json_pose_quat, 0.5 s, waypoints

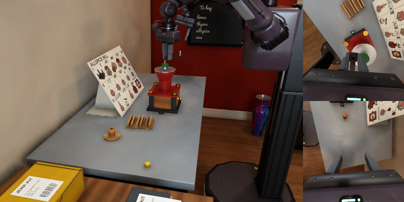R 479 -296 302, 24 20 -95, 97 -5 24, 64. L 491 143 279, 0 1 -100, 81 -58 0, 21. Base. Camera 320 1282 553, 20 -90 -40, -98 -21 -1
{"right": {"position": [0.479, -0.296, 0.302], "rotation": [0.014, 0.708, 0.689, 0.157], "gripper": 0.064}, "left": {"position": [0.491, 0.143, 0.279], "rotation": [0.003, -0.889, -0.458, -0.004], "gripper": 0.021}, "base": [0.000, 0.000, 0.000]}

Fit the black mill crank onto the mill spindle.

{"right": {"position": [0.478, -0.297, 0.302]}, "left": {"position": [0.510, 0.094, 0.286], "rotation": [0.000, -0.715, -0.699, 0.000], "gripper": 0.000}, "base": [0.000, 0.000, -0.001]}
